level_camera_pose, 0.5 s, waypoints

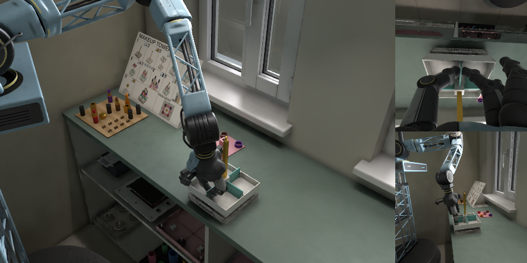R 40 917 936, 11 98 18, -72 -5 69, 0, tips 0 -13 175, 30 94 176, 0 9 178, -30 94 176. Base. Camera 1009, 0 59 80, 100 0 0
R510729484511598518428495569000t500500500i500500500m500500500r500500500 B500500500

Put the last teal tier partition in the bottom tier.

R510729484510598518428495569013t500491500i500513494m500511500r500513494
